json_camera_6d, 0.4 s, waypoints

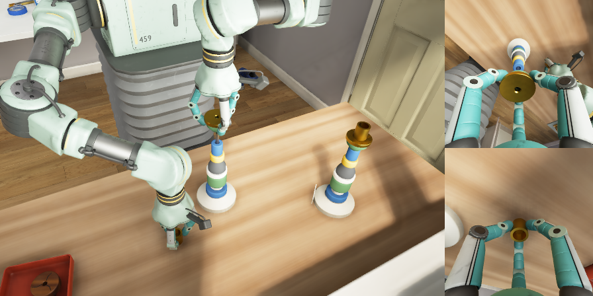R -112 212 798, -2 74 68, -90 29 -34, 26, tips 0 -20 147, 19 11 147, -18 10 147. L -12 -59 734, -2 73 68, 32 65 -69, 42, tips 0 29 146, 26 -15 146, -25 -15 146. Camera 724, 2 -74 -68
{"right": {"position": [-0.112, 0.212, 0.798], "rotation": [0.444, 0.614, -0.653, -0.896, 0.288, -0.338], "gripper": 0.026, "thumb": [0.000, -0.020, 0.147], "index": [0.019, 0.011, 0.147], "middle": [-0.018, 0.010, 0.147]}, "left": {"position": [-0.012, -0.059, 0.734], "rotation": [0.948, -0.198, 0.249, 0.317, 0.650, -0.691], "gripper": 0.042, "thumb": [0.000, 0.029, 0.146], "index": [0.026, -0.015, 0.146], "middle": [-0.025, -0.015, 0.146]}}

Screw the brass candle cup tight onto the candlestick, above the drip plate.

{"right": {"position": [-0.113, 0.213, 0.800], "rotation": [0.444, 0.614, -0.653, -0.896, 0.288, -0.339], "gripper": 0.010, "thumb": [0.000, -0.015, 0.144], "index": [0.010, 0.007, 0.143], "middle": [-0.011, 0.006, 0.143]}, "left": {"position": [-0.012, -0.033, 0.759], "rotation": [0.948, -0.198, 0.249, 0.317, 0.650, -0.690], "gripper": 0.027, "thumb": [0.000, 0.023, 0.145], "index": [0.018, -0.010, 0.143], "middle": [-0.019, -0.011, 0.145]}}
